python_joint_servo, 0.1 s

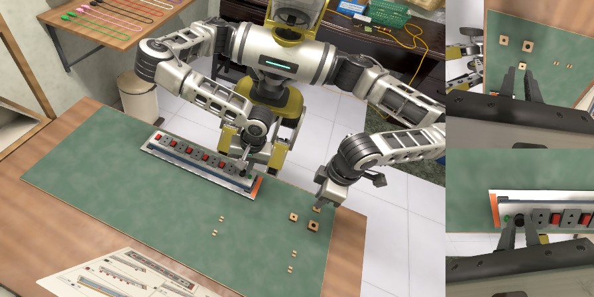R joints 102 15 -104 106 -82 77 -99, 363 -1 80, 0 0 -100, 13 -99 0, 18. L joints 99 53 -92 110 -83 93 -39, 415 214 133, 0 0 -100, 99 -11 0, 18. Torso joints 320. Base. Camera 824 10 728, -62 -11 -78, -31 94 11
right.servo_j([1.784, 0.264, -1.808, 1.855, -1.423, 1.344, -1.725])
right.gripper.move(0.018)
left.servo_j([1.733, 0.917, -1.612, 1.920, -1.448, 1.619, -0.677])
left.gripper.move(0.018)
torso.move(0.320)
base.move(0.000, 0.000, 0.000)

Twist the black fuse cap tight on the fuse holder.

right.servo_j([1.813, 0.255, -1.842, 1.854, -1.400, 1.313, -1.260])
right.gripper.move(0.014)
